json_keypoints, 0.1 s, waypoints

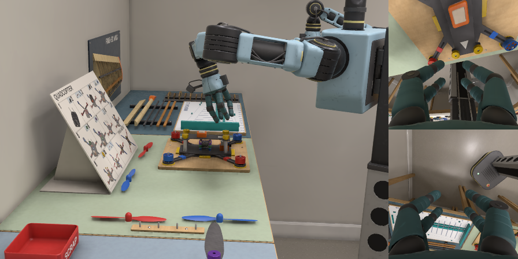R 327 -423 254, 0 0 -100, -70 71 0, 42, tips 19 -29 131, 19 29 131, -19 29 131, -19 -29 131. L 384 187 145, -35 -8 -93, 22 -98 0, 30, tips 19 23 131, 19 -23 131, -19 -23 131, -19 23 131. Base. Camera -367 1554 509, 51 -82 -26, -84 -54 2
{"right": {"points": [326.4, -423.3, 373.8, 348.3, -445.5, 253.8, 304.8, -401.3, 253.7], "thumb": [18.6, -29.2, 130.6], "index": [18.6, 29.0, 131.4], "middle": [-18.6, 29.0, 131.4], "ring": [-18.6, -29.0, 131.4]}, "left": {"points": [426.4, 196.3, 257.1, 389.7, 162.3, 145.1, 378.9, 211.3, 145.0], "thumb": [18.7, 23.4, 130.7], "index": [18.6, -23.0, 131.1], "middle": [-18.6, -22.8, 130.9], "ring": [-18.6, 22.9, 130.7]}, "base": [0.0, 0.0, 0.000]}

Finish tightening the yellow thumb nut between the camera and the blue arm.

{"right": {"points": [325.8, -423.3, 374.0, 347.9, -445.4, 254.1, 304.3, -401.2, 254.0], "thumb": [18.6, -29.9, 131.2], "index": [18.6, 29.3, 131.4], "middle": [-18.6, 29.3, 131.4], "ring": [-18.6, -29.3, 131.4]}, "left": {"points": [419.6, 205.1, 249.6, 412.2, 155.9, 137.5, 373.0, 187.5, 137.5], "thumb": [18.7, 23.4, 130.6], "index": [18.6, -23.4, 132.0], "middle": [-18.6, -22.9, 130.9], "ring": [-18.6, 22.4, 130.7]}, "base": [0.6, 0.0, 0.000]}
